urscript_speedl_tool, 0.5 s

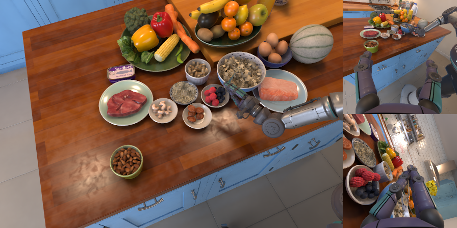R 146 607 430, -72 -8 68, 25 -96 15, 0, tips 0 11 96, 8 18 104, -8 16 104. L -49 477 -92, 25 30 92, 97 -5 -25, 83, tips 0 50 96, 8 -49 97, -8 -49 97. Camera 721, -4 87 50, 100 4 0

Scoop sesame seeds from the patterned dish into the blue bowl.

speedl(in_tool([-0.014, 0.063, 0.009, 0.10, -0.09, 0.71]), a=5) # right
rq_move(255) # right
set_thumb([0.000, 0.000, 0.000]) # right
set_index([0.000, 0.000, 0.000]) # right
set_middle([0.000, 0.000, 0.000]) # right
speedl(in_tool([0.000, 0.000, 0.000, 0.00, 0.00, 0.00]), a=5) # left
rq_move(0) # left
set_thumb([0.000, 0.000, 0.000]) # left
set_index([0.000, 0.000, 0.000]) # left
set_middle([0.000, 0.000, 0.000]) # left
